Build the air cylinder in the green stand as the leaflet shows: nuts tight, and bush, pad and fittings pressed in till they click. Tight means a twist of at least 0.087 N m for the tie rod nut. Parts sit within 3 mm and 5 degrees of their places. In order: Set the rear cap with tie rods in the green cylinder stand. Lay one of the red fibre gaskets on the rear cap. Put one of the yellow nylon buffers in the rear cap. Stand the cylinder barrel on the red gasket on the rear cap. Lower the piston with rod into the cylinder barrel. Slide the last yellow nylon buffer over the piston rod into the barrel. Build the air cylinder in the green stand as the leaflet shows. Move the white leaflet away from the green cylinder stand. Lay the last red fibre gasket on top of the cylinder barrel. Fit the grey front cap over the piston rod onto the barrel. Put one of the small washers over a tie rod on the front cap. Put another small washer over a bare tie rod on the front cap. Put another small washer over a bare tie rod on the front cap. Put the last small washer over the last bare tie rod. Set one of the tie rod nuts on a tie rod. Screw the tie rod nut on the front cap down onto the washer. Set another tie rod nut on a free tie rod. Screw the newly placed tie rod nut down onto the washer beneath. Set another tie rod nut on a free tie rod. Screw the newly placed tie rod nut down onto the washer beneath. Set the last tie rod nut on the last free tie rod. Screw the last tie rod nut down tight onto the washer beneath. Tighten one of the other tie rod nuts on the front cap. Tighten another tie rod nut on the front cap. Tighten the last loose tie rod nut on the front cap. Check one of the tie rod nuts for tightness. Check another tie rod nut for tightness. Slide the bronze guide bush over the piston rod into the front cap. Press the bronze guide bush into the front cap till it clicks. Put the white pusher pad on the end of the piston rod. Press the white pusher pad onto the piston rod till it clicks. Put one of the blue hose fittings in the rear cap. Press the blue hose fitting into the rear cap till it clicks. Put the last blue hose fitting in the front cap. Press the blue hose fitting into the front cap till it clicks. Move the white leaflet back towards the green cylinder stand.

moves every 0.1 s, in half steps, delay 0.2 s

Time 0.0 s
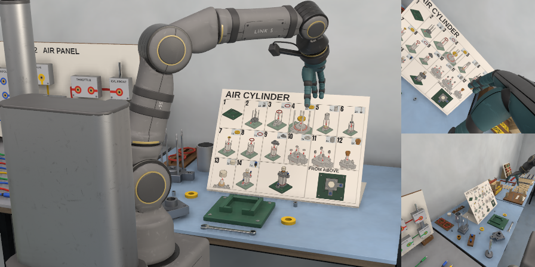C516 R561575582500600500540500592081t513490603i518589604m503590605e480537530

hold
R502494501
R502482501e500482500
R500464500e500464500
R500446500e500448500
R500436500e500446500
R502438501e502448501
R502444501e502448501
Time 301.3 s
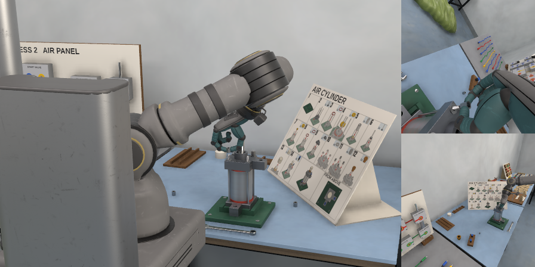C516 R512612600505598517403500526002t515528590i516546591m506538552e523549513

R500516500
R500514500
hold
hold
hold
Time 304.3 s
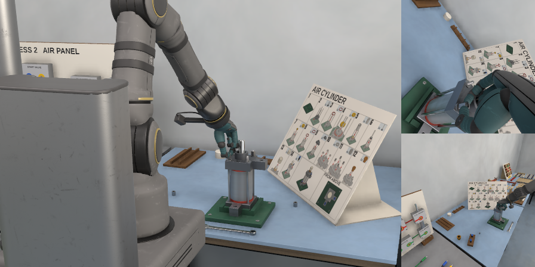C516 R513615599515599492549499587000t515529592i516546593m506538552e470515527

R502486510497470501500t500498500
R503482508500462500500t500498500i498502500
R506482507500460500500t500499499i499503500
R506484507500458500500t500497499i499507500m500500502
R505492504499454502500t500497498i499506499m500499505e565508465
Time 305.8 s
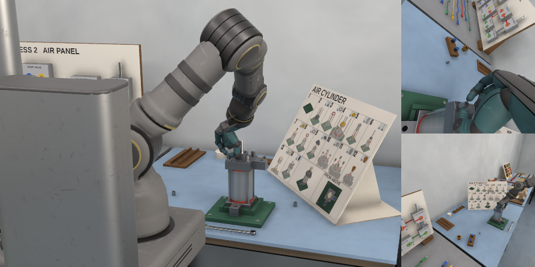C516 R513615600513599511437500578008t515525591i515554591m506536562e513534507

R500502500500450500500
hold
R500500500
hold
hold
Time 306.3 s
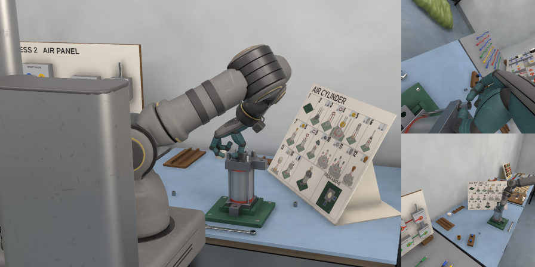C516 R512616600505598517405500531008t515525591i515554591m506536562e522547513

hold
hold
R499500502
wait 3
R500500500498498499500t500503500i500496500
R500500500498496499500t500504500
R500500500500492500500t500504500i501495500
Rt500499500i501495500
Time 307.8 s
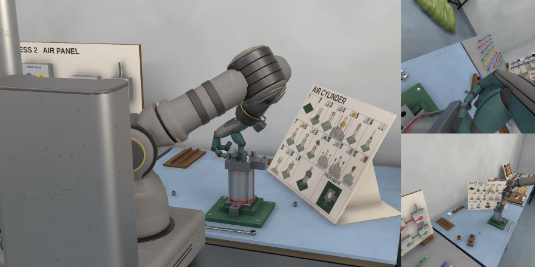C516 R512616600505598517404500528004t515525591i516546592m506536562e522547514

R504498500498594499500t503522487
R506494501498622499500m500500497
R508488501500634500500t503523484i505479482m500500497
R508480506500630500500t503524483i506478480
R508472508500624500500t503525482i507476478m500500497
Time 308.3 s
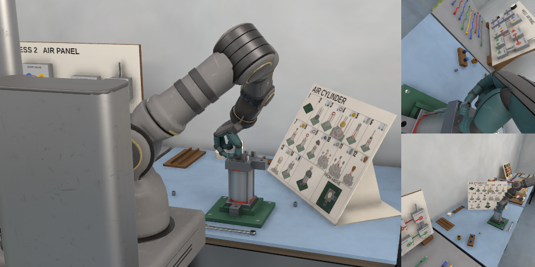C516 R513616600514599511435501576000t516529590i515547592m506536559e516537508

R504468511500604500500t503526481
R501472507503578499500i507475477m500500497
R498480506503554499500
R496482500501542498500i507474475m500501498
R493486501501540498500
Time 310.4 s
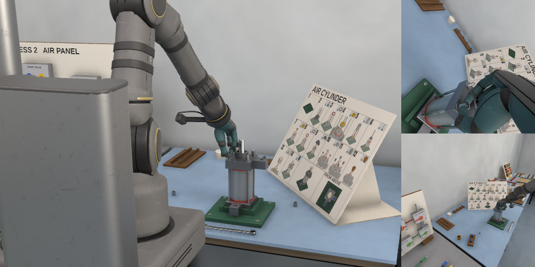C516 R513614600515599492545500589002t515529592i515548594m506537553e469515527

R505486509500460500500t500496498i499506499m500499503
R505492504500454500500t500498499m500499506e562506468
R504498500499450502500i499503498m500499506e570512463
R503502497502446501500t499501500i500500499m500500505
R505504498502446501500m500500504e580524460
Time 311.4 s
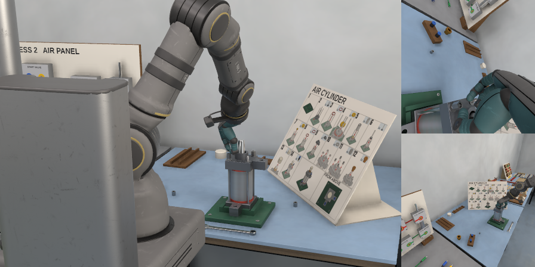C516 R514613600516599505466501594007t515525591i515554592m506536562e498521513

R497508501502386501500
R498504499500408500500
R498500499500444500500
hold
hold
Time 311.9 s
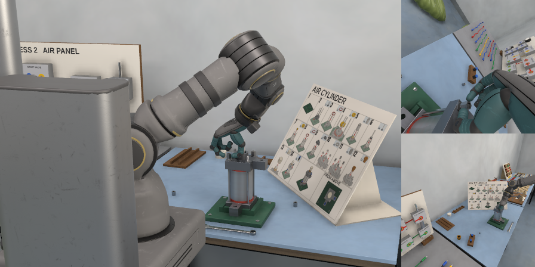C516 R512616600506598517407500537007t515525591i515554592m506536562e519541513

R500500500
hold
Rt500502500i500497500
R500500500497498501500t500504500i501495500
R500500500500494500500i501494500
R500500500500492500500i501494500
R499500502500494500500t500498500i501494500
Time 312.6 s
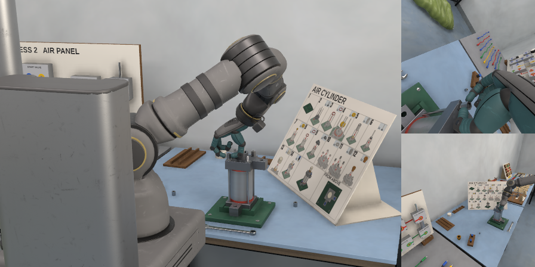C516 R512616600505599516405500530004t515527591i515551592m506536562e520543515

Rt500503497i501495497
R501500503500502500500t502514491i503487490m500500498
R502500501500512500500t503524484i505481482m500500497
R503500499500526500500t502520488i504482486
R503500499500560500500t501517491i504484488m500500497
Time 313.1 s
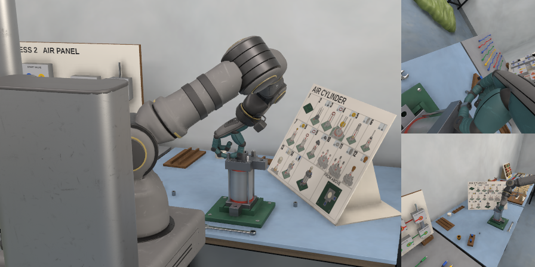C516 R512616600505598517404500528002t516527590i515547592m506536561e520544516

R503498497500594500500t500512495i503487492m500500497
R507494499500622500500t500514493i503485490
R508490501500634500500t500517490i504483487m500500497
R508482506498628499500t501519488i505480484
R508476508498618499500t501521486i505479481m500500497
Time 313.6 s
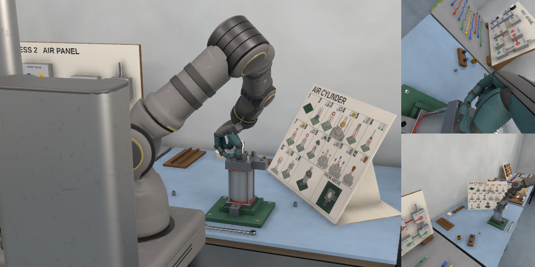C516 R513616600513599511435500576000t516529590i515547592m506536557e514534510

R504472511500600500500t502524482i506476477
R501474507501576498500m500501498
R496480505503554499500t503526481i507474476
R496488500501542498500t503526480i507474475
R496492500501538498500
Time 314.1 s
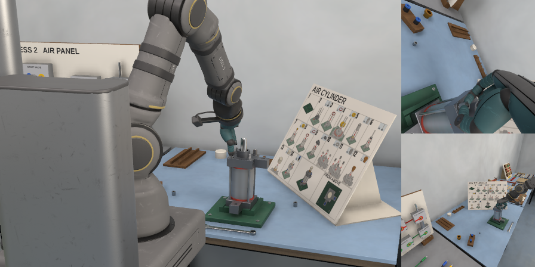C516 R515613601517599498506501600000t516529591i516547593m506537553e487517518

R496494500501536498500e441494525
R496494500501536498500
R496504494500540500500
R495514491498542499500
R497512492499532497500
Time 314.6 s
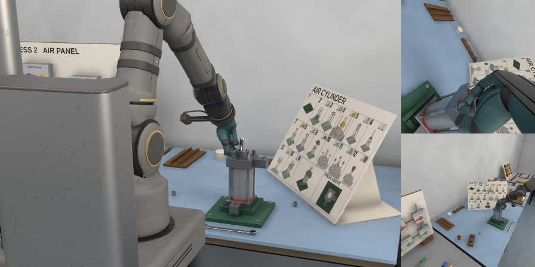C516 R514614600516599495531500595000t515530591i515547594m506537553e474515525

R500510496
hold
hold
hold
R501500503497496501500t501516490i504483487
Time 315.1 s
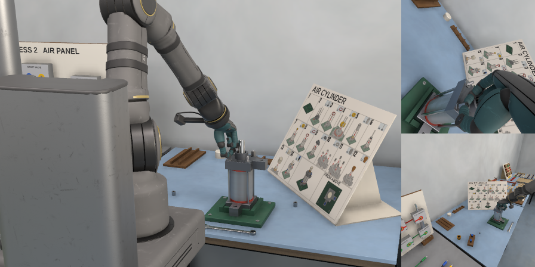C516 R513615599515599492549499587000t515530591i515547593m506537553e464516530

R502494505497490501500t500502499i500498499
R503488508497480501500t500499500i500501500
R505484509498470499500t500498500i500502500
R506482507500464500500t500498499i500503500
R506482507500462500500t500498499
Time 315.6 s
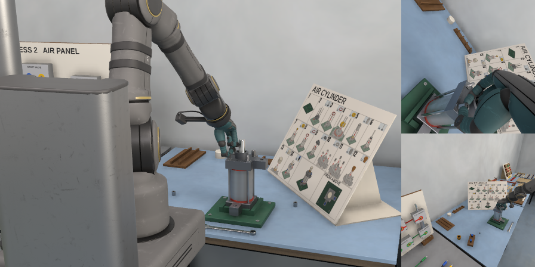C516 R513614600515599492543500590002t515527592i515548594m506537553e467516528

R506484507500460500500t500496498i499507499m500499503
R505490504500456500500t500498499i499505499m500499506e557504468
R504498500499452502500t500500499i500503498m500499506e564510469
R503504497499448502500m500500505
R503506497502446501500m499500504
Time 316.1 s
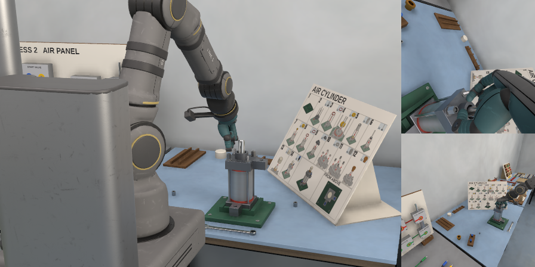C516 R515611601518598497515501599009t515523591i514554593m506536557e479515521

R503506497502444501500e575524467
R498514495502422501500m500500502
R491524492500396500500e606560476
R488526493502374501500e614580488
R491518496502366501500
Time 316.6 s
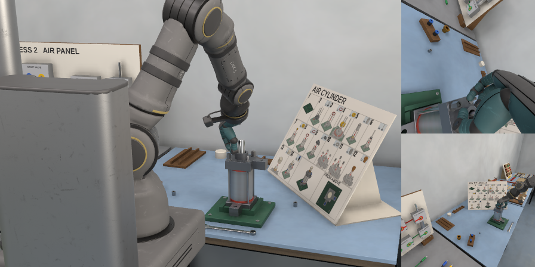C516 R515612600517599503477501597008t515525590i515554591m505536561e494519514

R494508499500380500500
R498504499500404500500
R500502500498440499500
R500500500499470502500
hold
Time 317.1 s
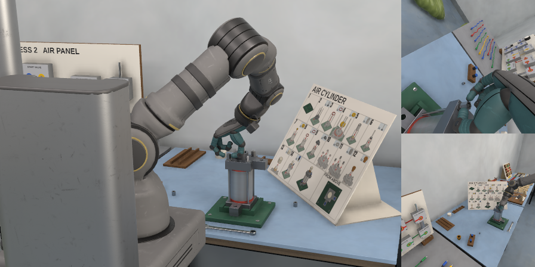C516 R512616600507598516408500538008t515525590i515554591m506536562e514536516

hold
hold
R500500500498498499500t500501500i500499500
R500500500500494500500t499504500i500495500
R500500500500492500500
R500500500500494500500i501495500
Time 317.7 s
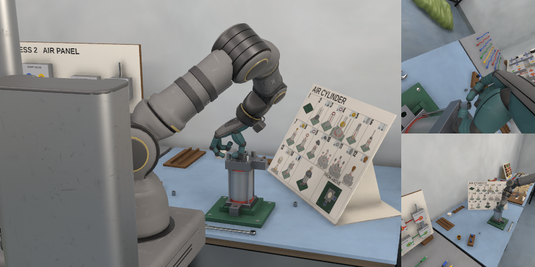C516 R512616600505599516405500530007t515525590i515553591m506536562e516538518

Rt500498500i501495500
R499500502500502500500i501495500
R500500500500512500500t500504498i500496498
R503500499500526500500t501515492i502488491m500500498
R504500500500560500500t503523486i505482484m500500497
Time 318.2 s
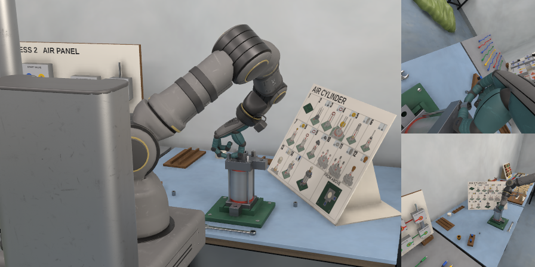C516 R512616600504599516404500527003t515526590i516547592m506536562e516539519

R504500500500594500500t502517490i503484487
R506496501500622500500t502517491i503483488m500500497
R506492501498634499500t501519489i504481486m500500497
R507484503498626499500t502521487i505479483
R506478507498614499500t502523484i505478480m500500497
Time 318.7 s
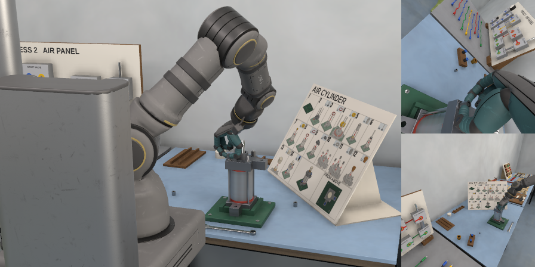C516 R513616600512599513427500569000t516529589i516547592m506536559e510530513

R505474509501598498500t502524482i506477478
R501476507501576498500t503526481i507475477m500500497
R498480504503554499500i507474476
R497486501501540498500
R496490498500536500500i507474474m500501499
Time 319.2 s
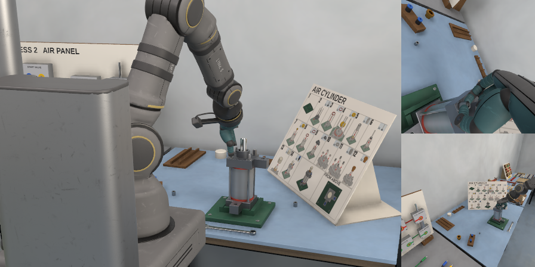C516 R515614600517599498505501600000t516530591i515547593m506536554e486517519

R496492500500536500500
R496492500500536500500
R497500497501538498500e442500528
R497510492499540497500
R498512490501536498500
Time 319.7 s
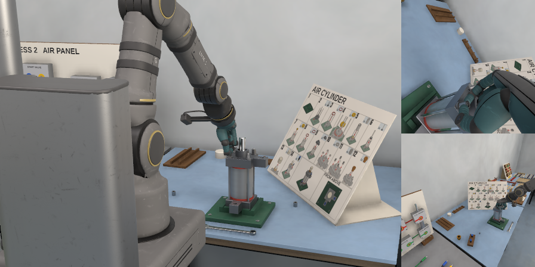C516 R514614600515599494532501595000t516530591i515547594m506537553e473515525

R498508495
hold
R501504503
hold
hold
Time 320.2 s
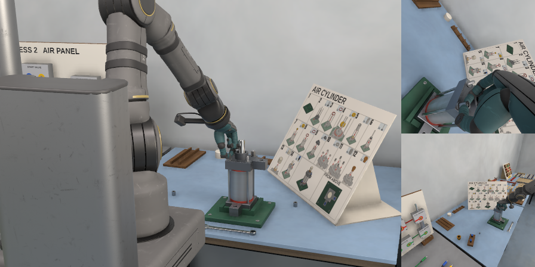C516 R513615599515599493549499587000t516530591i515547593m506537553e464516530

R502496505497496501500t501514491i504484489
R503488508497492501500t500501500i500499500
R504484511497482501500t500499500i500501500
R503482508498472499500t500498500i500502500
R504482506498464499500t500498499i500503499
R507484505500462500500t500498499i500503500
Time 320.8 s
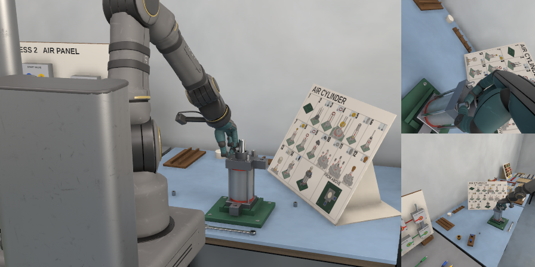C516 R514615600515599492546500589001t516529592i515547594m506537553e466516529

R506486507500460500500t499496498i499506499m500499504e550500469
R506492502500458500500t499498499m500500505
R502498501500452500500t499500499i499503498m500500505
R503502497500450500500i500500499m500500505e565510471
R503504497502448501500m500500505
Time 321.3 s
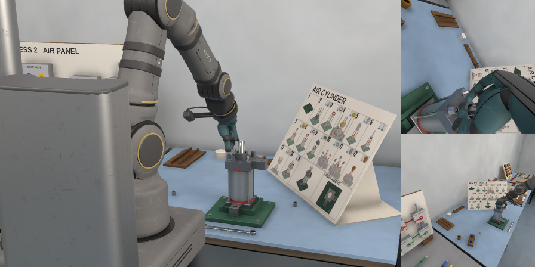C516 R514611601517598496519501598009t515524591i514553593m506536556e477515522

R503504497502448501500e560518478
R500514496501428503500
R492524492499400502500
R490526493500376500500
R492518494502366501500
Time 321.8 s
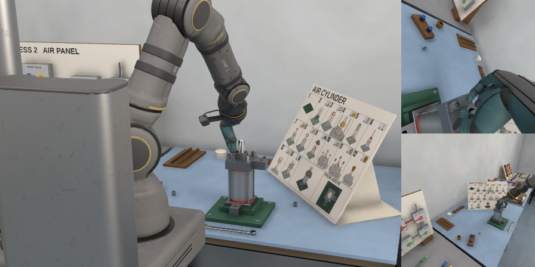C516 R515612600517599503480500598008t515525590i515554592m506537562e491518516

R494510498502378501500
R496504498500398500500
R498502499500432500500
R500500500498464499500
R500500500
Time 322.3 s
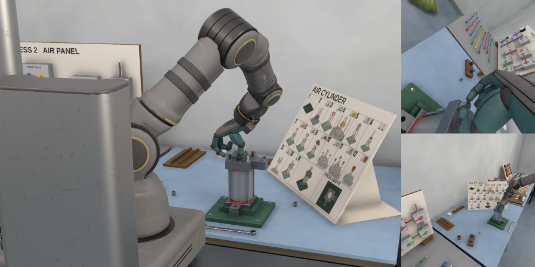C516 R513616600508598516411500545008t515525590i515554592m506537562e511533518

hold
hold
Rt500499500i500499500
R500500500500498500500t500504500i501495500
R500500500500496500500
R500500500500494500500i501495500
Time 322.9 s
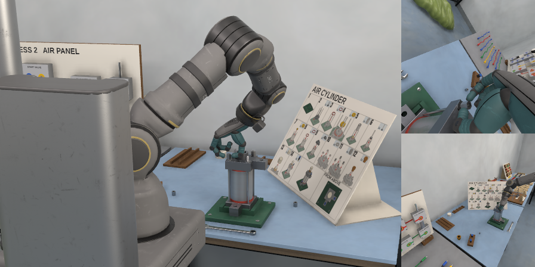C516 R512616600505599516405500531008t515525590i515553592m506537562e512535521

R499498502500494500500t500498500i501495500
Ri500499500
R499500502500500500500t500508495i501491494m500500499
R503500499500512500500t502519489i504483487m500500497
R503500499500526500500t503525483i506479481
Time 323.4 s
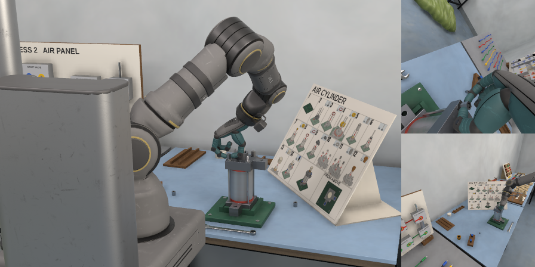C516 R512616600505599516404500527004t515526591i516548592m506537562e513536521

R503500497500560500500t502521487i504481485m500500497
R505500498500594500500t502520488m500500497
R503496497500624500500t501522486i505479483
R504494500500634500500t502523484i506477480m500500497
R504488502500628500500
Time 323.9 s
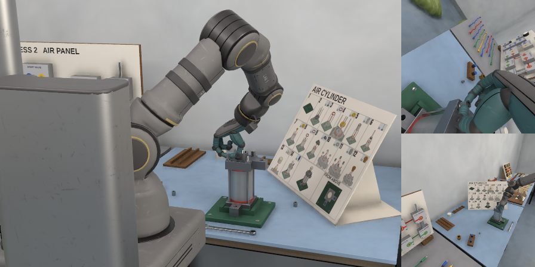C516 R513616600509598515416500554000t517529590i516547591m506537558e509531517

R507482505500614500500t502525482i506475478m500500497
R506476507500598500500
R501478507500576500500
R498482506501556498500t502525480i507475475m500501498
R497486501501542498500
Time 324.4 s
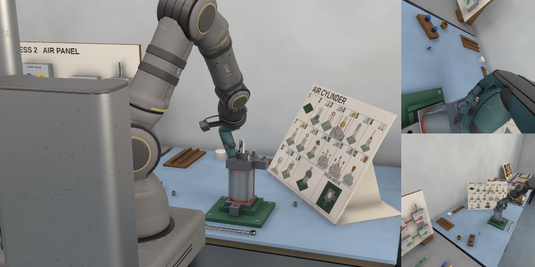C516 R514615600517599501489501599000t517529591i515547593m506537554e489518518

R498490499501536498500
R498490499500536500500
R497490501500536500500
R497498497500538500500e441502527
R497510492501542498500
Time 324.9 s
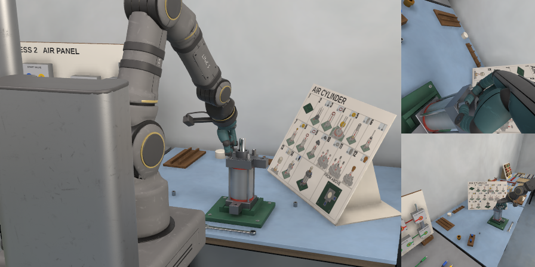C516 R514614600516599495524501597000t516530591i515547594m506538552e475515525

R498512490501534498500
R498508495501522498500
hold
hold
hold
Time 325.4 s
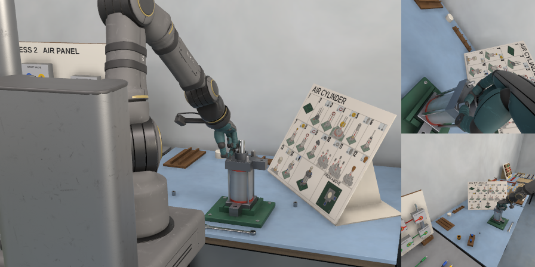C516 R513615599515599492548500588000t515530591i515547594m506538552e463516530

R500496504497496501500t502518488i505480484
R503488508497492501500t500506497i501493496
R502484510497482501500t500499500i500501500
R503482508499472502500t500498500i500502500
R504482506500464500500t500498499
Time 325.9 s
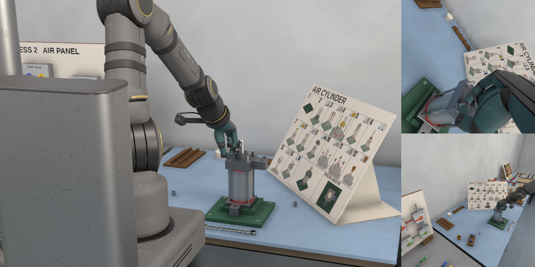C516 R513615599515599492547500588000t515530591i515547594m506538552e463516530

R507484505500462500500t500498499i500503500
R506486507500462500500t500496499i499507499m500499502
R504492502500458500500t499498500i499506499m500499505e554502471
R503498499500454500500i500503499m500498506e556506472
R503504499502448501500i500500499m500499506
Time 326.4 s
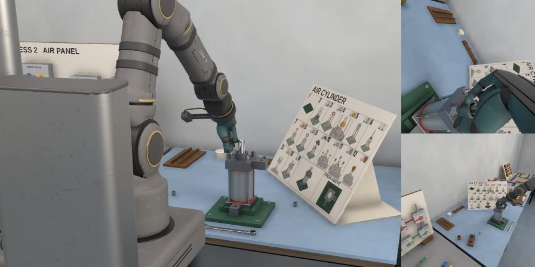C516 R514612601517598495525501597006t515526591i515551594m506538553e475515524

R503506499501446503500t500501500m499500505e561514479
R503506497501446503500
R498512495500426500500m500501502
R494522493500398500500
R492522492502374501500m500500501
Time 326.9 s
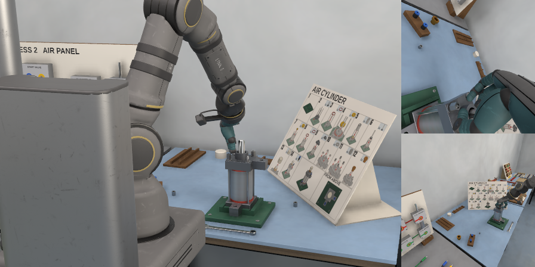C516 R515612600517599501488501599008t515525591i515554592m505536561e487517518

R493518495502366501500
R494508498502380501500
R496504500500400500500
R498500499498434499500
hold
